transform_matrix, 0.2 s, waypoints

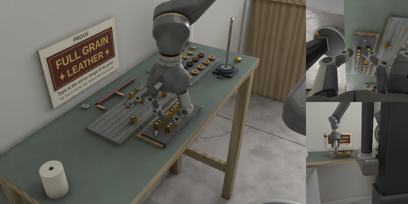R 420 331 88, 3 1 -100, 99 10 3, 21, tips 0 -23 176, 30 122 159, 0 21 178, -30 125 157. Base. Camera -6 902 631, 53 -63 -57, -78 -63 -3
matrix: -0.102 0.994 0.027 0.420 0.995 0.102 0.007 0.331 0.004 0.027 -1.000 0.088; gripper: 0.021; thumb: 0.000 -0.023 0.176; index: 0.030 0.122 0.159; middle: 0.000 0.021 0.178; ring: -0.030 0.125 0.157
base: 0.000 0.000 0.000

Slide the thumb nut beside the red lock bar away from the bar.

matrix: -0.068 0.997 0.028 0.429 0.998 0.068 0.000 0.314 -0.001 0.028 -1.000 0.088; index: 0.030 0.125 0.157; ring: -0.030 0.125 0.156
base: 0.002 0.000 0.036
